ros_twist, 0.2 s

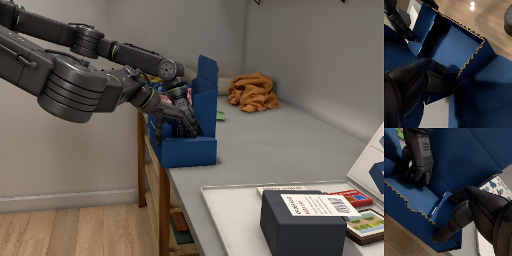R 565 -60 67, 21 2 -98, 98 7 21, 81, tips 12 -13 101, 17 82 106, 3 87 105, -11 83 101, -23 82 89. L 626 89 24, 25 27 -93, -2 96 27, 16, tips 19 -40 102, 19 -51 103, 3 -85 104, -10 -90 103, -22 -83 88. Base. Camera 331 -1029 390, 26 92 -28, 96 -27 3

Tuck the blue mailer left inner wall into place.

right_twist: {linear: {x: 0.004, y: 0.011, z: -0.037}, angular: {x: 0.01, y: 0.33, z: -0.02}}
right_gripper: {position: 0.081}
right_thumb: {thumb_x: 0.000, thumb_y: 0.000, thumb_z: 0.000}
right_index: {index_x: 0.000, index_y: 0.000, index_z: 0.000}
right_middle: {middle_x: 0.000, middle_y: 0.000, middle_z: 0.000}
right_ring: {ring_x: 0.000, ring_y: 0.000, ring_z: 0.000}
right_little: {little_x: 0.000, little_y: 0.000, little_z: 0.000}
left_twist: {linear: {x: 0.000, y: 0.002, z: 0.000}, angular: {x: 0.00, y: 0.00, z: 0.00}}
left_gripper: {position: 0.000}
left_thumb: {thumb_x: 0.000, thumb_y: 0.000, thumb_z: 0.000}
left_index: {index_x: 0.000, index_y: 0.000, index_z: 0.000}
left_middle: {middle_x: 0.000, middle_y: 0.000, middle_z: 0.000}
left_ring: {ring_x: 0.000, ring_y: 0.000, ring_z: 0.000}
left_little: {little_x: 0.000, little_y: 0.000, little_z: 0.000}
cmd_vel: {linear: {x: 0.000, y: 0.000}, angular: {z: 0.00}}
